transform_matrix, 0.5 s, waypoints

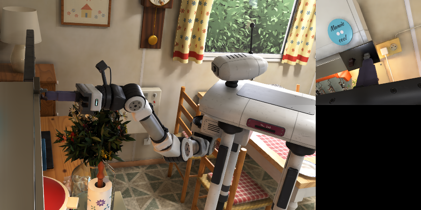R 473 745 1486, 66 75 8, 75 -65 -14, 0. Camera -84 1347 1831, 36 -84 -40, -89 -44 12
matrix: 0.053 0.749 0.661 0.473 -0.152 -0.648 0.746 0.745 0.987 -0.140 0.080 1.486; gripper: 0.000

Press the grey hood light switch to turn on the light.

matrix: 0.052 0.749 0.661 0.470 -0.154 -0.648 0.746 0.741 0.987 -0.141 0.082 1.488
